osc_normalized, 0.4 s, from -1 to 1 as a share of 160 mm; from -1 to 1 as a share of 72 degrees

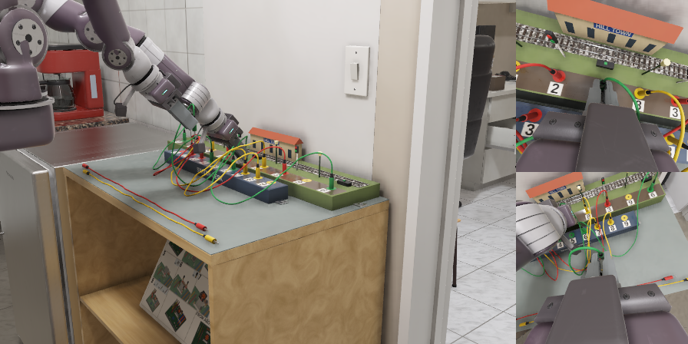R 452 -96 184, 67 -8 -74, -12 -99 0, 9. L 671 3 58, 67 4 -74, 6 -100 0, 10. Base. Camera -167 -1174 408, 58 77 -27, 80 -61 -1

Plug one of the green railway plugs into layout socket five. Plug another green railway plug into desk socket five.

[0.005, -0.001, -0.003, 0.000, 0.000, 0.000, 1.00, 0.010, -0.007, 0.040, 0.000, -0.003, 0.000, 0.58, 0.000, 0.000, 0.000]
